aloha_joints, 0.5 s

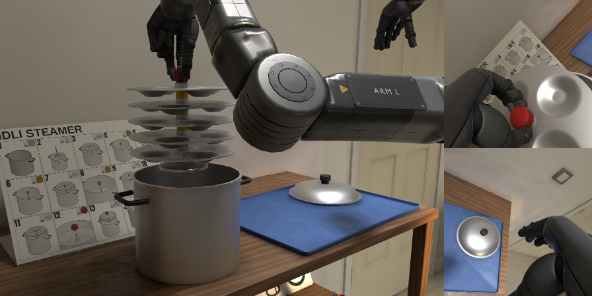R joints 116 5 -61 82 72 -115 70, 436 42 459, 0 0 -100, 100 0 0, 96, tips 15 -12 123, 21 106 124, 4 106 125, -13 107 122, -28 104 102. L joints 86 90 -35 84 85 -103 -3, 326 604 392, -1 0 -100, -100 -9 1, 24, tips 15 -27 124, 24 -65 125, 7 -66 125, -10 -43 56, -22 -42 51. Torso joints 316. Base. Camera -460 803 403, 93 -33 -18, -33 -94 0
[1.510, 1.569, -0.605, 1.460, 1.484, -1.806, -0.050, 0.25, 0.015, -0.027, 0.124, 0.024, -0.065, 0.125, 0.007, -0.066, 0.125, -0.010, -0.043, 0.056, -0.022, -0.042, 0.051, 2.020, 0.080, -1.064, 1.425, 1.254, -2.006, 1.219, 1.00, 0.015, -0.012, 0.123, 0.021, 0.106, 0.124, 0.004, 0.106, 0.125, -0.013, 0.107, 0.122, -0.028, 0.104, 0.102, 0.316, 0.000, 0.000, 0.000]

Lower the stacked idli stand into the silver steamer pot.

[1.474, 1.451, -0.606, 1.461, 1.395, -1.765, 0.024, 0.09, 0.018, -0.060, 0.111, 0.021, -0.047, 0.118, 0.006, -0.051, 0.119, -0.010, -0.043, 0.056, -0.021, -0.041, 0.052, 2.020, 0.081, -1.063, 1.429, 1.255, -2.008, 1.222, 1.00, 0.015, -0.012, 0.123, 0.021, 0.106, 0.124, 0.004, 0.106, 0.125, -0.013, 0.107, 0.122, -0.028, 0.104, 0.102, 0.316, 0.000, 0.000, 0.000]
